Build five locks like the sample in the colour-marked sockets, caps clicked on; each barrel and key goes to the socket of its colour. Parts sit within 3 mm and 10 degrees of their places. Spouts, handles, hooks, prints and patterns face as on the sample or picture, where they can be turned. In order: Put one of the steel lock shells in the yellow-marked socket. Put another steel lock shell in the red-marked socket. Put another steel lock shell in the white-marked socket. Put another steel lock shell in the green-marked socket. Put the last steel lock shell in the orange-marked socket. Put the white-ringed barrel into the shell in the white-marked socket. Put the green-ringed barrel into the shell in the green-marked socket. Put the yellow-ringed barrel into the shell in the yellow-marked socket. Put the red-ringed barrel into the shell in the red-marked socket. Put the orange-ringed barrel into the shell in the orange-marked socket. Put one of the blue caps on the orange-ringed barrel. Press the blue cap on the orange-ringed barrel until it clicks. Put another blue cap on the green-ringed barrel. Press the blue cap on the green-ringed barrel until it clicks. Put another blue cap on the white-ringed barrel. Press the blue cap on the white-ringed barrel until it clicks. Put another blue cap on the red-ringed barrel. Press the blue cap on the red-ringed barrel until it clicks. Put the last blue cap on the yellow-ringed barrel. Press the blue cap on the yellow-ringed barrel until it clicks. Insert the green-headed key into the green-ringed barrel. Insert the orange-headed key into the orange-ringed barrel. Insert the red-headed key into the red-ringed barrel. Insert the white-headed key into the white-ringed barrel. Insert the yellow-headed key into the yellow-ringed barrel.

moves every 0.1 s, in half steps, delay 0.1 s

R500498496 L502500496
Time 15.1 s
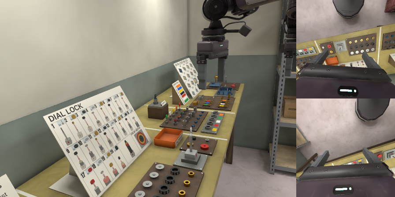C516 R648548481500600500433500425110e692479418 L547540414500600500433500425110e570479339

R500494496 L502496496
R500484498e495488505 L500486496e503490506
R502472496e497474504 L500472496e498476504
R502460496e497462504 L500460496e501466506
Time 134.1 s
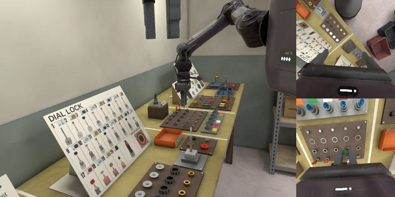C516 R548595536500600500457500410018e605479519 L506503361500600500531500405110e583442343

R599498516e558478479
R601498518
R601498518
R597500517
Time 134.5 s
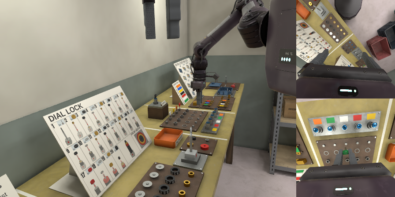C516 R570595541500600500457500410018e618473513 L506503361500600500531500405110e583442343

R586504514
R572506511
R547510508e500490496
R527510505e482492504
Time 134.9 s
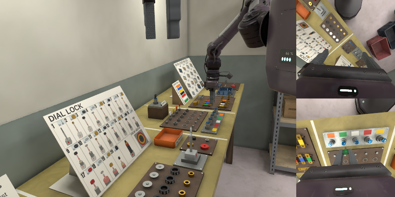C516 R585597544499600500457500410018e623470510 L506503361500600500531500405110e583442343

R512506501
R504500500
hold
hold
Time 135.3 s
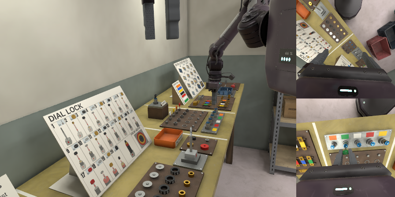C516 R587598544500600500457500410018e621469510 L506503361500600500531500405110e583442343

R504504498
R502510498
R502510500
R502510500
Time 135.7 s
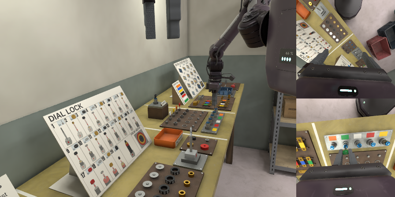C516 R587600544500600500457500410018e621470511 L506503361500600500531500405110e583442343

R502510498
R502508498
hold
hold
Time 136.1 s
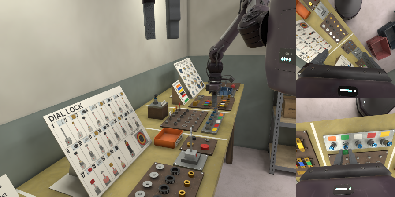C516 R587601544500600500457500410018e621471512 L506503361500600500531500405110e583442343

hold
R502512500
R502522500
R502526500
R502526500
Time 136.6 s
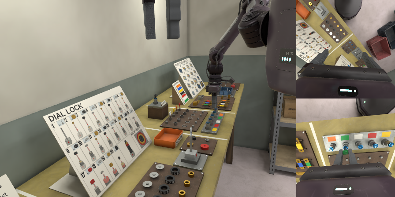C516 R587604544500600500457500410018e619474513 L506503361500600500531500405110e583442343

R502522498
R502518500
R504512500
hold
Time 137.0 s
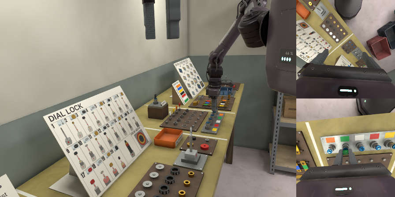C516 R587608544500600500457500410018e619476514 L506503361500600500531500405110e583442343

hold
hold
R502504500
R502500500500500500518
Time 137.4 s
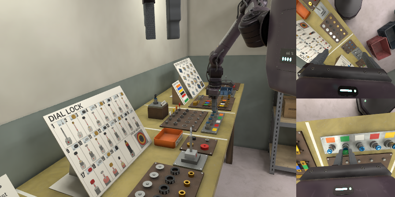C516 R587608544500600500457500410018e619476514 L506503361500600500531500405110e583442344

hold
R504498500502500500500
hold
R502498498
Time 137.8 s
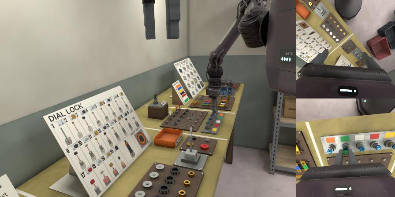C516 R587608544500600500457500410030e619475514 L506503361500600500531500405110e583442343

hold
R502494498
R502478500
R498460502
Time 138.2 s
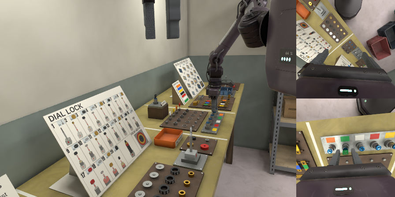C516 R587607544500600500457500410036e619474513 L506503361500600500531500405110e583442343

R475462511
R451474524
R426486537
R409494545
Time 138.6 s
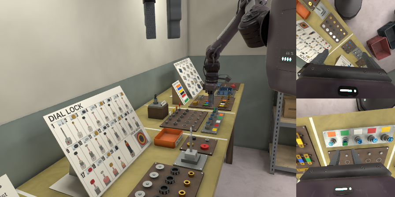C516 R579600548500600501457500410036e614473515 L507503361500600500531500405110e583442343

R405500546
R407500545
R407498545
R409498545
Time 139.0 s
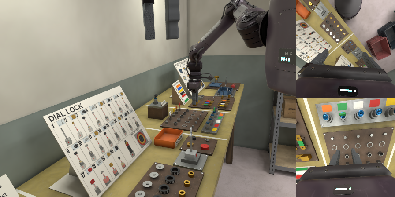C516 R557600558500600500457500410036e599481520 L506503361500600500531500405110e583442343

R416502542
R428508535
R453512524
R475512511
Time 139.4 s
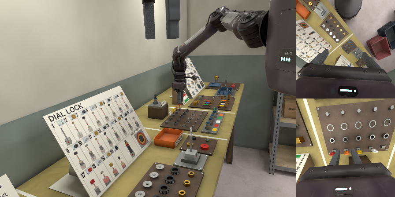C516 R539601567500600500457500410036e584490521 L506503361500600500531500405110e583442343

R492506503
hold
hold
hold
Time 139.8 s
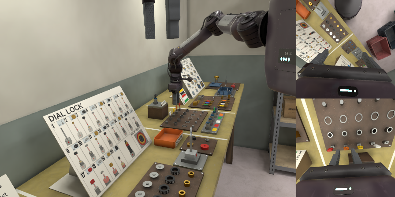C516 R537603568500600500457500410036e583491521 L506503361500600500531500405110e583442343

R502512500
R502524500
R502526500
R504522500
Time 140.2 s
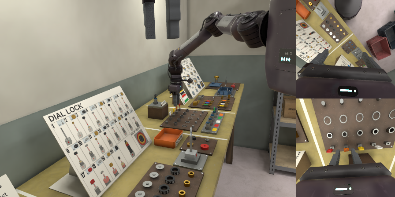C516 R536606568500600500457500410036e580493521 L506503361500600500531500405110e583442343

R504516498
R504510498
hold
hold
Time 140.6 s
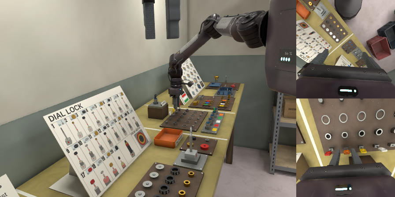C516 R537610568500600500457500410036e579495521 L506503361500600500531500405110e583442343

R502498498500500500464
hold
hold
hold
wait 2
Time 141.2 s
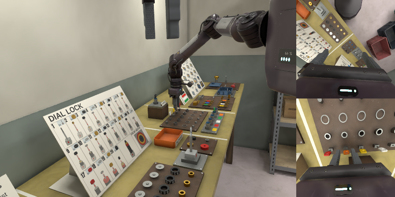C516 R536610568500600500457500410020e579495521 L506503361500600500531500405110e583442343

hold
hold
R504494500
R504474500
R506452497
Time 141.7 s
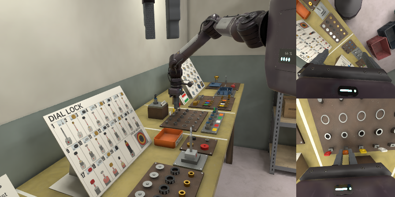C516 R537609568500600500457500409018e580494521 L506503361500600500531500405110e583442343

R519440494
R537438489
R565454486
R586476480
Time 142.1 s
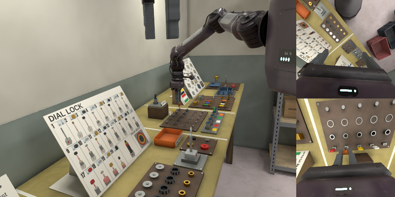C516 R542597567500600501457501410018e591484521 L506503361500600500531500405110e583442343

R596490478e569470490
R598496478
R598498478
R598498476
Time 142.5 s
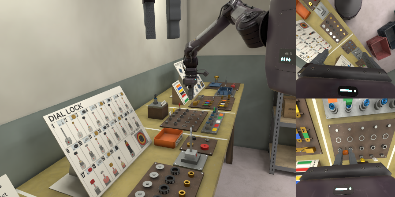C516 R563595563500600501457500410018e607477518 L506503361500600500531500405110e583442343

R596500476
R594500479
R584502482
R571506483
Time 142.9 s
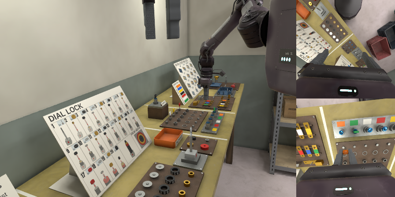C516 R584595558500600501457500410018e618472513 L506503361500600500531500405110e583442343

R547510488
R527512493
R512506499
R504500500
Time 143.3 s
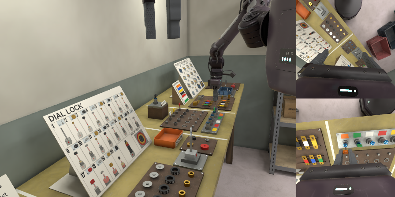C516 R593598557500600500457500410018e621472512 L506503361500600500531500405110e583442343

hold
hold
R502504500500498500500
R502508500500496500500
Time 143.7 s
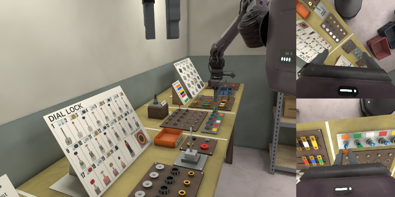C516 R593598557500600500458500409018e621473512 L506503361500600500531500405110e583442343

R500510498
R502510498
R502510498
R502508498
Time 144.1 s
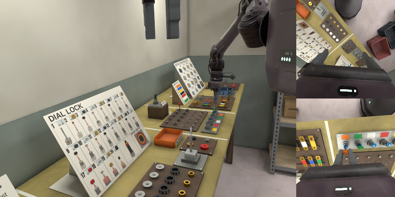C516 R593601557500600500459500409018e620474513 L506503361500600500531500405110e583442343

hold
R502502500
hold
hold
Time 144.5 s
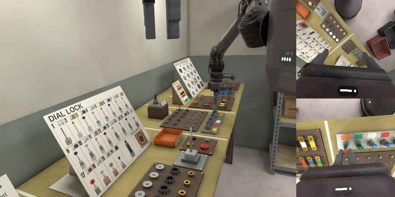C516 R593601557500600500459500409018e620475513 L506503361500600500531500405110e583442343

R502512500
R502522498
R502526498
R502524500
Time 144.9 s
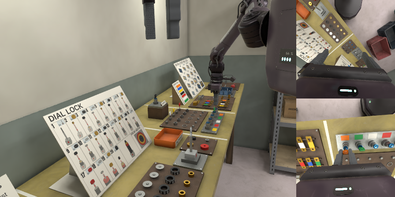C516 R593605557500600500459500409018e619477514 L506503361500600500531500405110e583442343

R502522500
R502520500
R502512500
hold
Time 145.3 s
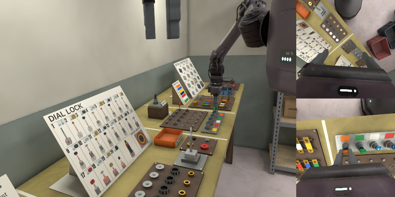C516 R593607557500600501459500409018e618479515 L506503360500600500531500405110e583442343

hold
R502516500
R502520500
hold
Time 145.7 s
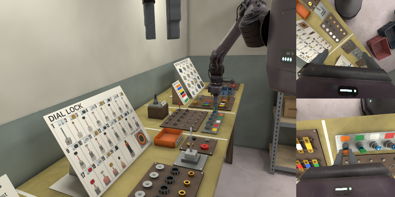C516 R593607557500600500459500409018e618479515 L506503360500600500531500405110e583442344

hold
hold
R502510500
R502500500500500500518
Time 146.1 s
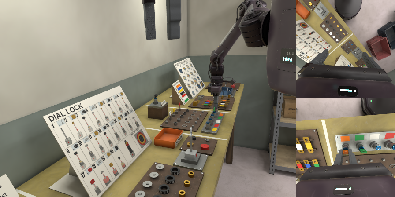C516 R593607557500600500459500409018e618479515 L506503361500600500531500405110e583442344

hold
R502498498
hold
hold
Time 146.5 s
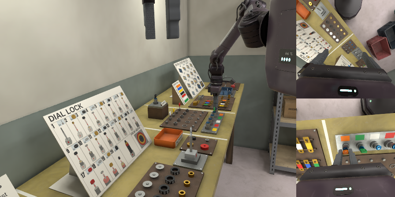C516 R592607557500600500459500409034e619478515 L506503361500600500531500405110e583442343

hold
R502496500
R502478500
R498462500
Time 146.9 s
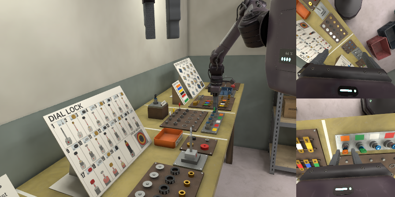C516 R592605557500600500459500409036e619477514 L506503361500600500531500405110e583442343

R475464511
R449474524
R424486537
R411496547500502500500
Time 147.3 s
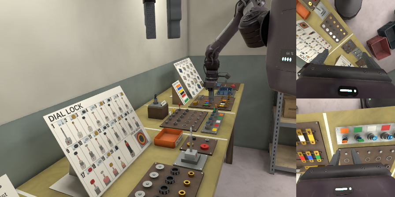C516 R582599562500600500459500409036e613476516 L506503361500600500531500405110e583442343

R405500548
R405498546
R407498545
R411498543500502500500
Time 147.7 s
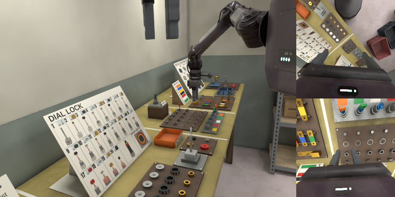C516 R560600573500600500458500409036e597484521 L506503361500600500531500405110e583442343

R418502540
R428508535
R453512524
R477514513
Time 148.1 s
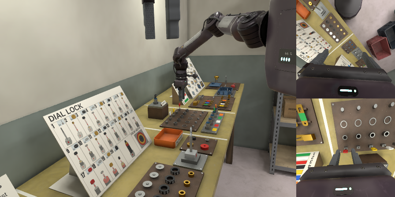C516 R544602580500600499457500410036e580495521 L506503361500600500531500405110e583442343

R495506505
hold
hold
hold
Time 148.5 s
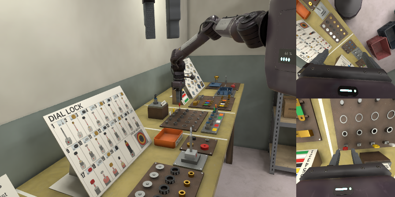C516 R543603581500600500457500410036e578496521 L506503361500600500531500405110e583442343

hold
hold
R502512498
R504524498
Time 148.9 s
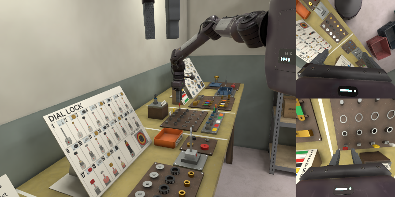C516 R542604581500600500457500410036e578497521 L506503361500600500531500405110e583442343

R504526498
R502522500
R502516498
R502508498
